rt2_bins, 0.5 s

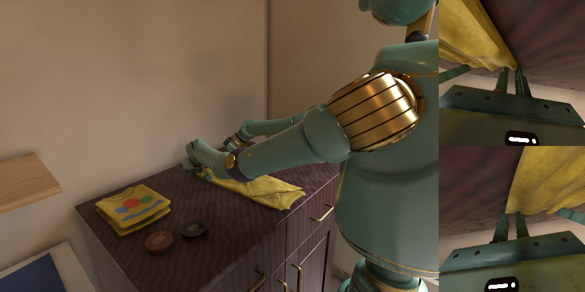R 715 -57 19, 57 36 -73, -47 88 6, 16. L 710 87 18, 58 -37 -73, 48 88 -6, 15. Base. Camera -73 672 487, 69 -64 -35, -70 -72 -6

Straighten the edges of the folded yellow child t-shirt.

0 127 129 128 128 128 128 235 128 127 128 129 128 128 238 128 128 128
